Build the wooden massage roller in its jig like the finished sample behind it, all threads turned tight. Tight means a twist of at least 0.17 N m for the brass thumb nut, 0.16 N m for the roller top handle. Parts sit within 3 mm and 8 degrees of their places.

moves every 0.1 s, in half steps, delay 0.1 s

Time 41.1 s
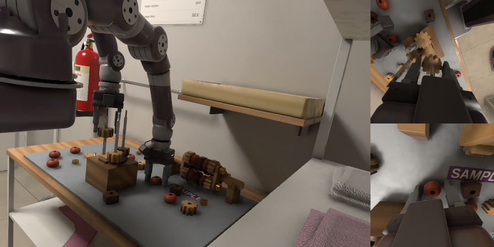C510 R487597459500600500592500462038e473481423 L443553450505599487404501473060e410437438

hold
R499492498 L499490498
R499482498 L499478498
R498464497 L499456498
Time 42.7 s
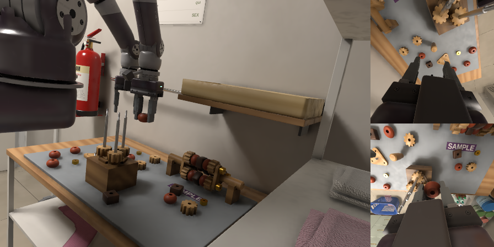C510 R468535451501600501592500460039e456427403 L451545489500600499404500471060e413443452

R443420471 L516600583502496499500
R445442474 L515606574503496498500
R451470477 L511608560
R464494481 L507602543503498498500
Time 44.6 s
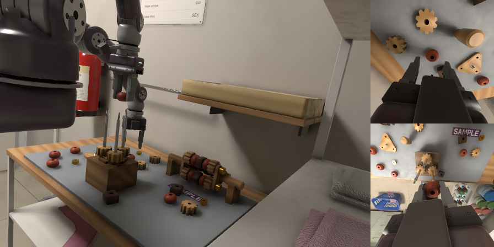C510 R455525444500600500591500459039e448418394 L455582509501600500405501467060e419481468

R493518486 L499524496503498501500
R492534484 L499536498
R496546486 L499544498
R497550492 L500542500
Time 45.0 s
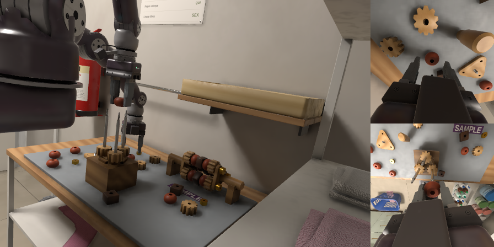C510 R453531442500600500591500459039e448421396 L455589509500600501406501467060e419488468

R499544496 L499534498
R499534498 L499524498
R498526497 L501514497
R498518497501498502500 L501506497
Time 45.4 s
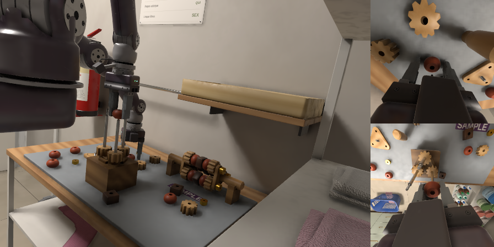C510 R453540442500600500591500459039e449425401 L455595509500600501406501467060e419494468

R501510497
R502504499
hold
hold
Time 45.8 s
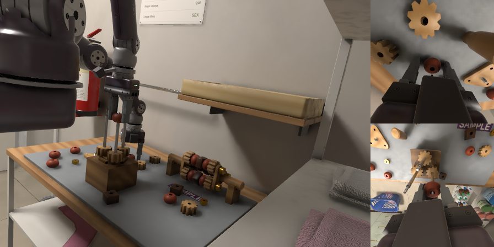C510 R453542442499600500592501460039e449426401 L455596509501600501406501467060e419495467

R499506498
R499516498
R498532497
R498544497
R499546498
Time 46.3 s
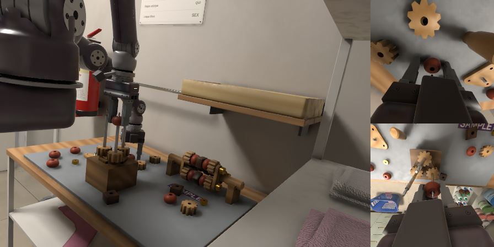C510 R453547441499600500592501460039e450430405 L455595509501600501406501467060e419495467

R501540497
R501528497 L498498497
R499516498
R499506498
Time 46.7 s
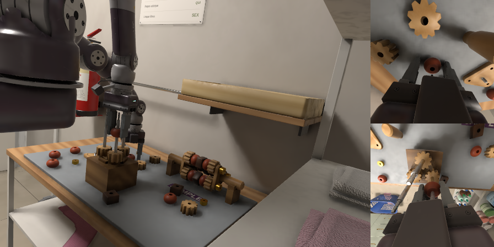C510 R453554442499600500592501460039e450434409 L455596509501600501406501467060e419494467

hold
hold
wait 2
R501498497500500500521 L499498498500500500477
hold
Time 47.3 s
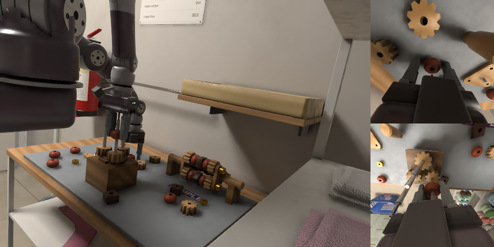C510 R453555441499600500592501460044e450435409 L455596509501600501406501467055e419495467

hold
hold
R499492498 L501488497
R499478498 L501474497
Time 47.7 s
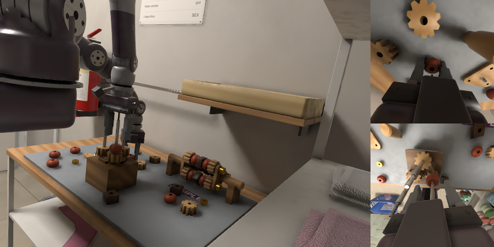C510 R453554442499600500592501460060e450434409 L455595509501600501406501467039e419494468

R498454497 L499448496
R499428496 L498418489
R504408495500502500500 L500390478
R512396492 L502374463
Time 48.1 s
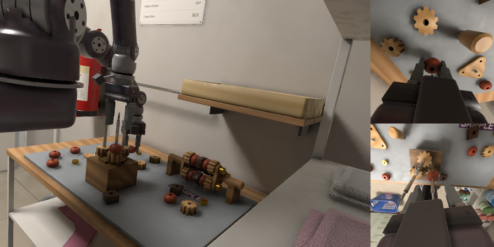C510 R454541442499600501592501460060e449425401 L455580507501600501406501466039e419478467

R530406487499504498500 L504368447498498501500
R557428482499506498500 L505370435
R586462477498508501500 L506378422498498501500
R608500475498508501500 L507386412
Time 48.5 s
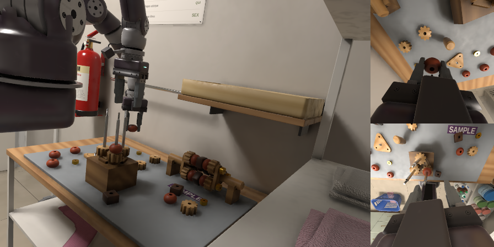C510 R464526439499600500590501456060e453418391 L456554494502600502406502465039e417452457

R612536474499510498500 L507394405
R609564474499510498500 L507398397497498502500
R594582476501512497500 L506406393
R581598478501512497500 L504416390498498501500
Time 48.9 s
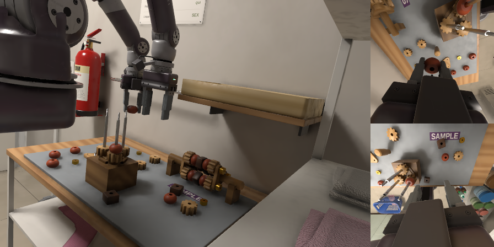C510 R487537434499600500586501450060e467425395 L457533474501600501407502464039e412433442

R567610482501512497500 L505430394
R555618485501510497500 L503448407
R544620490501510497500 L503472431
R532620494501508497500 L502492456
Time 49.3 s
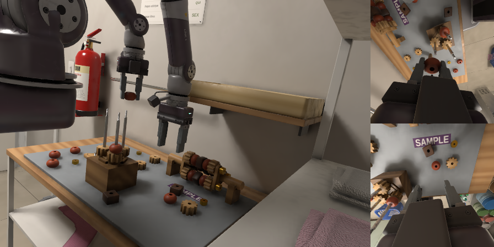C510 R499561431499600500582501443060e480442403 L458523456501600502407502464039e408424430

R518610495501506497500 L501502476
R509590496502506499500 L498502489
R503566498
R498544497
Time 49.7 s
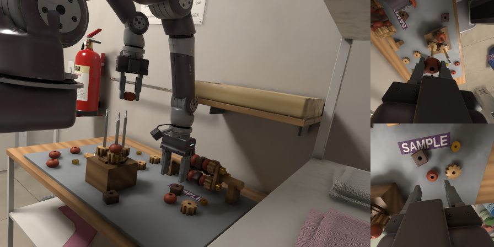C510 R502580431499600500580501440060e486458408 L459523453501600501407501464039e408424429

R498524497
hold
hold
R497500499
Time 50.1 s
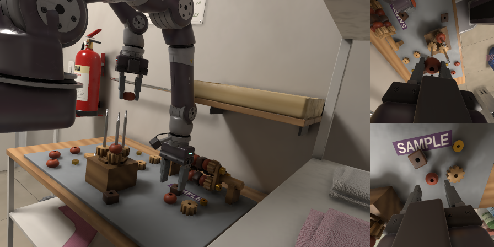C510 R502584430499600500580501440060e486461408 L458523452501600501407501464039e408424429

hold
L499498498
hold
R497496499
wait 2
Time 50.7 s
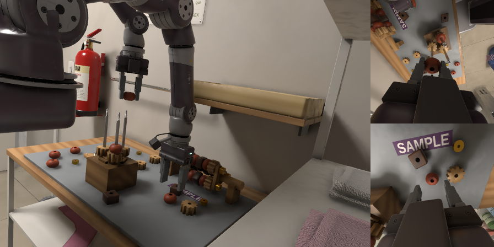C510 R502584430499600500580501440060e486461408 L459523452501600501407501464039e408424429

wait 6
R500508500 L494504506
R500520500 L492512513
R498534501 L491526515499498498500
R498542501499502498500 L490540514
